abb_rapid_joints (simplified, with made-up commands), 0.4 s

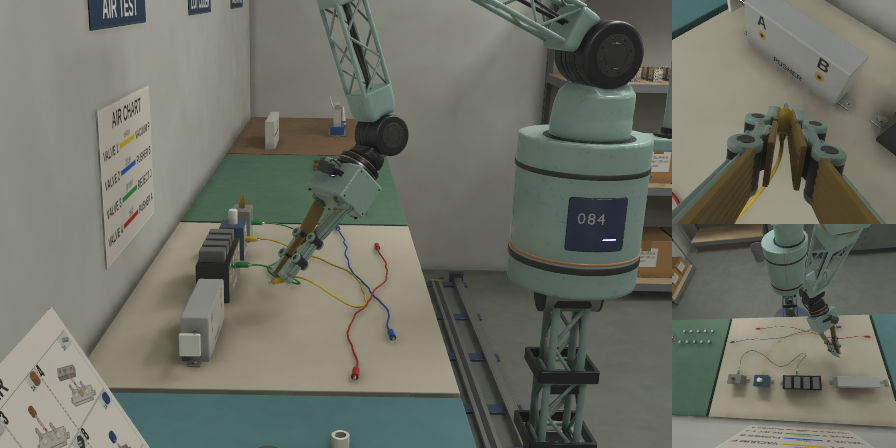R joints 78 59 140 -19 -61 -7, 264 -650 961, 41 -56 -73, -82 -58 -1, 11. Torso joints 342. Base. Camera 1775 -593 1484, -96 2 -27, 2 100 2
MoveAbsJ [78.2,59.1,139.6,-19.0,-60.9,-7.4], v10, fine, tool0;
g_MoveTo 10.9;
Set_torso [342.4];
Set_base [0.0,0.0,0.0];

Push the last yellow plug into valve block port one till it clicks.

MoveAbsJ [77.7,60.7,140.6,-2.8,-64.5,-1.4], v200, fine, tool0;
g_MoveTo 0.0;
Set_base [0.1,0.0,0.0];
